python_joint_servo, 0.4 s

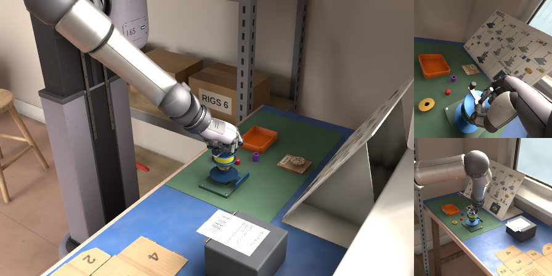R joints 119 43 25 115 -3 3 -47, 447 -80 94, -17 33 -93, 89 46 0, 7, tips 15 24 90, 15 52 92, 5 37 59, -8 34 53. Torso joints 742. Base. Camera 931 -831 652, -50 70 -51, 82 57 -1
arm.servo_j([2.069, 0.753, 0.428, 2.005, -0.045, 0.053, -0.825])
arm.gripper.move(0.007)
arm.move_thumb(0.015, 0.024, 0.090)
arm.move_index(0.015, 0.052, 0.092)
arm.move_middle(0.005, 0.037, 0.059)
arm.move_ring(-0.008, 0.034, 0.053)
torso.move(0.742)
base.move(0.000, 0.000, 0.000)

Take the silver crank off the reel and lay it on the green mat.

arm.servo_j([2.301, 0.706, 0.329, 2.081, 0.014, -0.015, -0.764])
arm.gripper.move(0.000)
arm.move_thumb(0.016, 0.033, 0.086)
arm.move_index(0.017, 0.042, 0.087)
arm.move_middle(0.005, 0.037, 0.055)
arm.move_ring(-0.008, 0.034, 0.050)
